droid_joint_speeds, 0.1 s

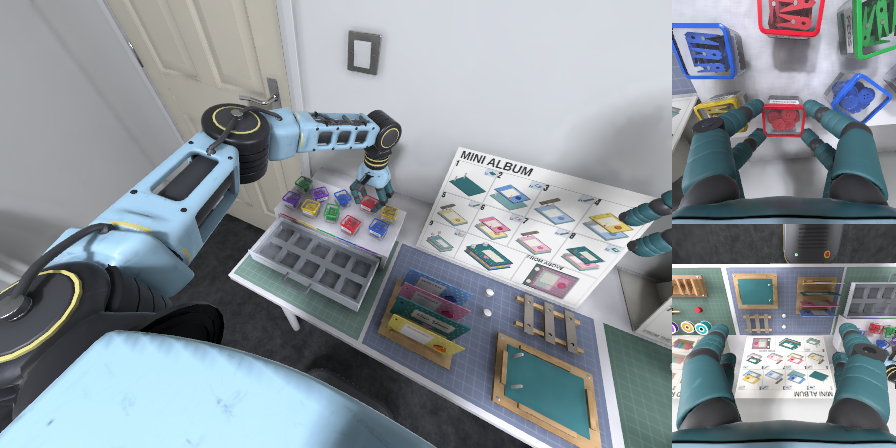R joints 157 52 -120 109 -46 103 142, 356 -221 1231, 0 0 -100, 0 100 0, 112, tips 19 -66 131, 19 66 131, -19 66 131, -19 -66 131. L joints 90 22 -107 59 99 -76 -61, 592 163 896, 0 0 -100, 12 99 0, 39, tips 19 27 131, 19 -28 131, -19 -28 131, -19 27 131. Torso joints 706. Base. Head 27 52. Camera 121 33 1399, 55 28 -79, 45 -89 0

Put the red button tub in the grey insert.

[0.00, 0.00, 0.00, 0.00, 0.00, 0.00, 0.00, 0.00, 0.000, 0.000, 0.000, 0.000, 0.000, 0.000, 0.000, 0.000, 0.000, 0.000, 0.000, 0.000, 0.10, 0.04, 0.03, 0.08, 0.02, -0.10, 0.03, 0.78, 0.000, 0.000, 0.000, 0.000, 0.000, 0.000, 0.000, 0.000, 0.000, 0.000, 0.000, 0.000, 0.000, 0.000, 0.000, 0.00, 0.00, 0.00]
